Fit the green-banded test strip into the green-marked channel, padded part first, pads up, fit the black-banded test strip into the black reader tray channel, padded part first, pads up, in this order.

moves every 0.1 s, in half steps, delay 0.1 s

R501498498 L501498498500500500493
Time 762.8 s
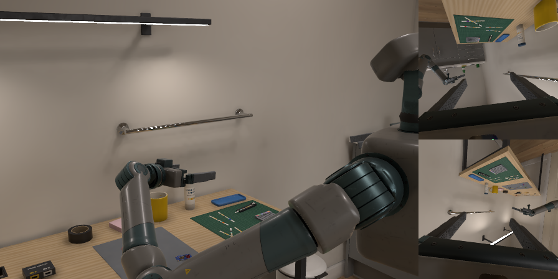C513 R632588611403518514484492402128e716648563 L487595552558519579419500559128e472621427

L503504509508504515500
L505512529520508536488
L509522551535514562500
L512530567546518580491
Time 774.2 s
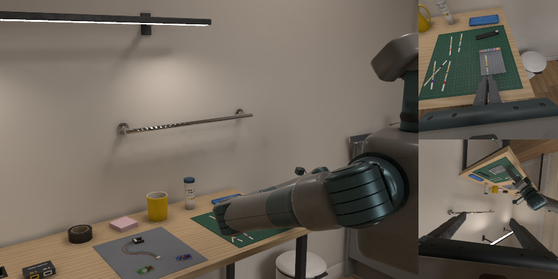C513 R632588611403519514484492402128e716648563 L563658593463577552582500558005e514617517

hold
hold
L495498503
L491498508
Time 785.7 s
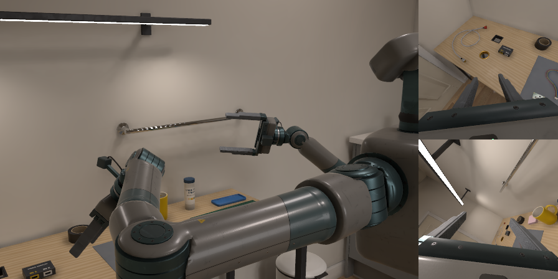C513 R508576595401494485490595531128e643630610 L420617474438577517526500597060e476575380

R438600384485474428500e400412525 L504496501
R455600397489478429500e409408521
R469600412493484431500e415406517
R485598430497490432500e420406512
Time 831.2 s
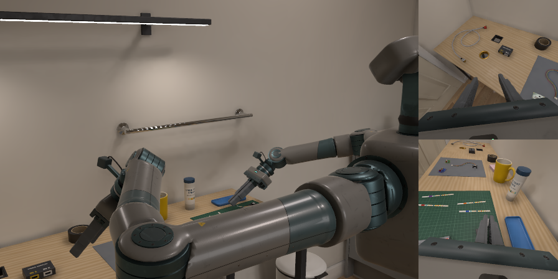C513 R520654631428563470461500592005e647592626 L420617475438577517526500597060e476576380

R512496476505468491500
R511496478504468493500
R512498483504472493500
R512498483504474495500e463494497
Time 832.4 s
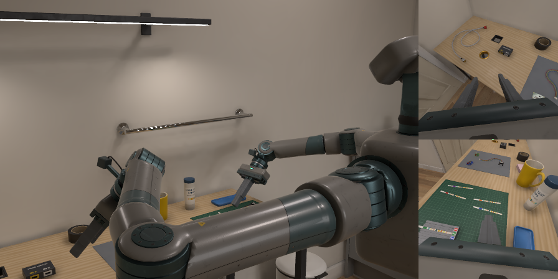C513 R522653625445569453436501577000e637590625 L420617474438577517526500597060e476576380

R502498501500500500516
R499502502506506494500
R495506503511510487500
R492508504517514480500
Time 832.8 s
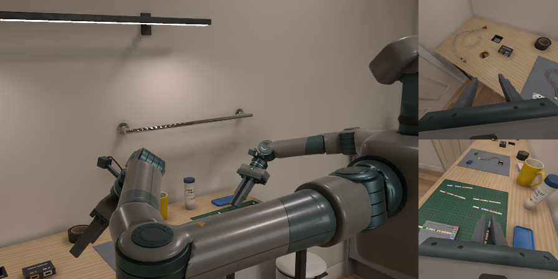C513 R522654625446571455437501578016e637590625 L420617475438577517526500597060e476576380

R491510508517516478500
R494514506517514480500
R494518505514510483500
R497522501510506488500
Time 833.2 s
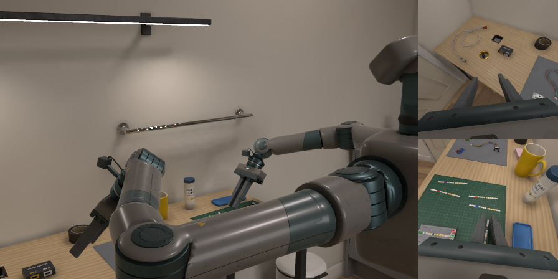C513 R521656626451580466443500582016e634584625 L420617474438577517526500597060e476576380

R500522500507504492500
R502516501
hold
hold
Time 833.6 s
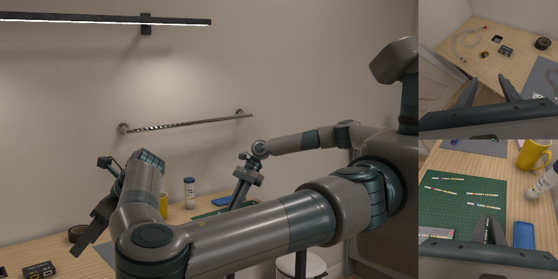C513 R520659626454584470445500584016e632583625 L420617475438577517526500597060e476576380

hold
R503498499
hold
R503498499500500500490
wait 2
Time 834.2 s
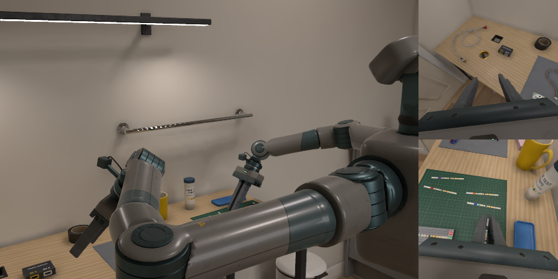C513 R520660626454584470445500584004e632583625 L420617474438577517526500597060e476576380

hold
hold
hold
R503496497497496501500
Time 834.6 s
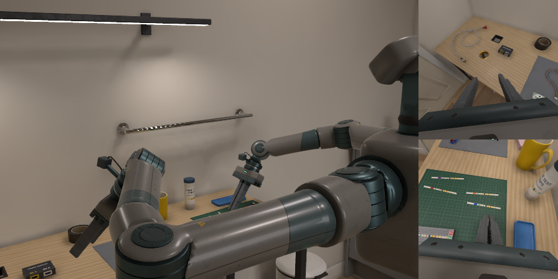C513 R520660626454584470445500584005e631583625 L420617474438577517526500597060e476576380

R506496495497490501500
R509496492497486503500
R509496490497482503500
R509496490496482505500e490510497
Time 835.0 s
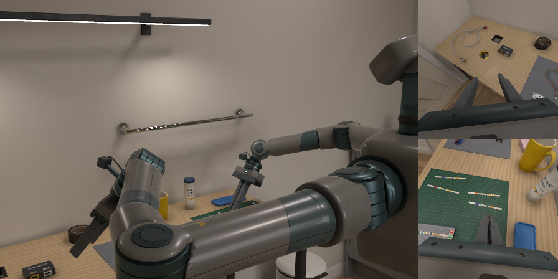C513 R521659626455583467441500581005e631584625 L420617474438577517526500597060e476576380

R509496490496482505500
R509498490497484503500
R509498492497486503500
hold
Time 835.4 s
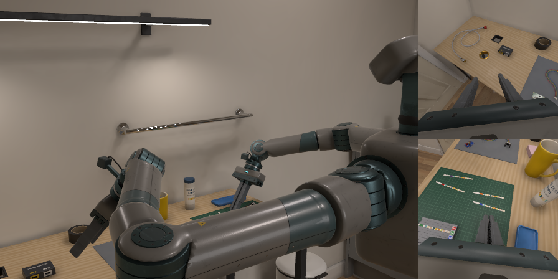C513 R522659624457581460433501574005e630586624 L420617474438577517526500597060e476576380

R506498495499494502500
hold
hold
hold
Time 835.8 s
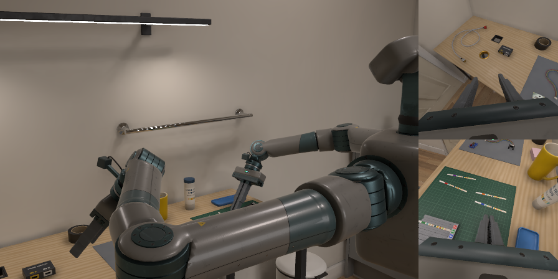C513 R522659624458581459431500572005e630586624 L420617474438577517526500597060e476576380

hold
hold
R502498501
hold
hold
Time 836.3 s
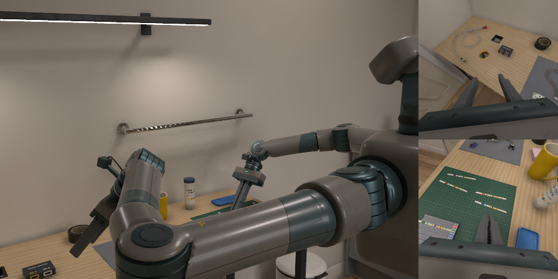C513 R522659624458581459431500572005e630586624 L420617474438577517526500597060e476576380

hold
R506498502497500503500
R507498504494500505500
R508500507491500508500
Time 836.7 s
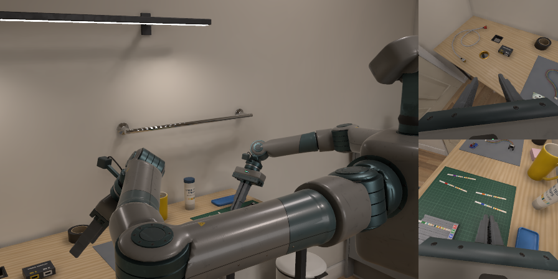C513 R523659624457580458431500572005e630586624 L420617474438577517526500597060e476576380

R506500506491500510500
R505498504491500510500
R506498502493500508500
R504498499496500507500
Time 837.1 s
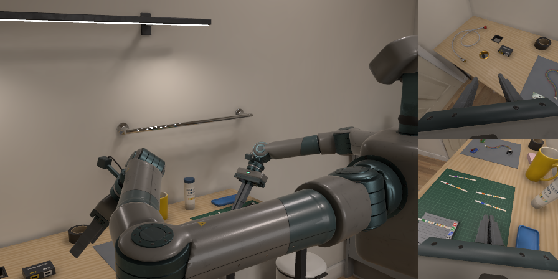C513 R523659625454576455431501572005e632590624 L420617475438577517526500597060e476576380

hold
hold
hold
hold
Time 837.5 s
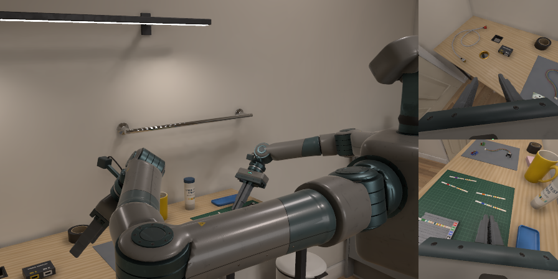C513 R524659625452574454431500572005e633591624 L420617474438577517526500597060e476576380

hold
hold
R502498501500500500513
hold
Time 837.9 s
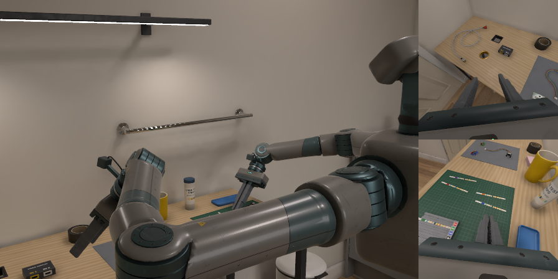C513 R524659625452574454431500572005e633591624 L420617474438577517526500597060e476576380

hold
hold
R504494499500500500505
R511470506
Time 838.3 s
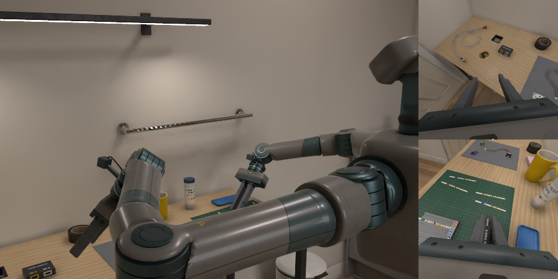C513 R524659625452574453431500572023e633591624 L420617474438577517526500597060e476576380

R519442512500500500513
R532412519e526456510
R541392517500500500516e541444511
R549384511e544438512
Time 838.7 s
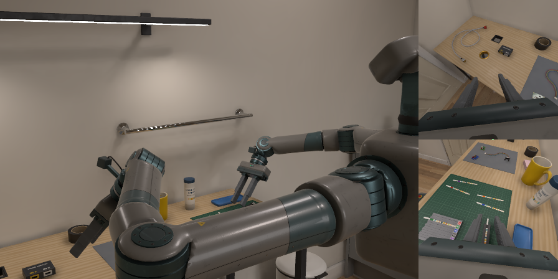C513 R527648627452574454431500572052e638585626 L420617475438577517526500597060e476576380

R552386508497500501508e549440509
R549400505e542452507
R539420502
R525448500
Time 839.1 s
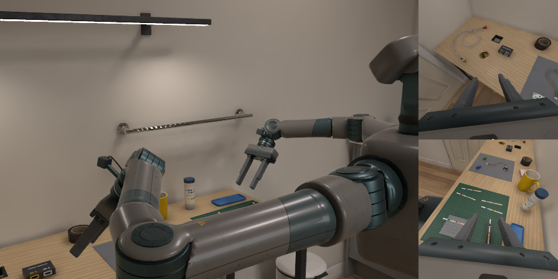C513 R534633629451574454431500572060e645578627 L420617474438577517526500597060e476576380

hold
hold
hold
R503498499
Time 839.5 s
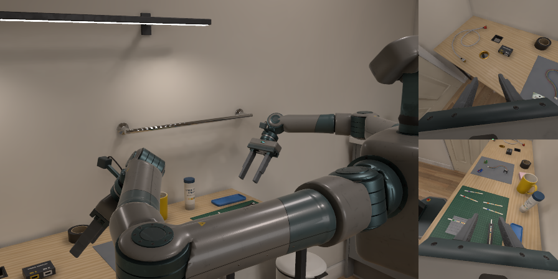C513 R536628629452574453431501572060e648575627 L420617475438577517526500597060e476576380

hold
hold
hold
R503498499
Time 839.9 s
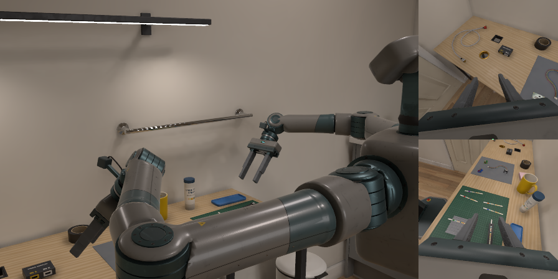C513 R536628629452574453431501572060e648575627 L420617475438577517526500597060e476576380

hold
hold
hold
hold
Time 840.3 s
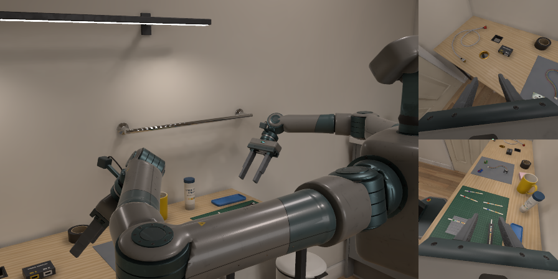C513 R536628629452574453431501572060e648575627 L420617475438577517526500597060e476576380

done
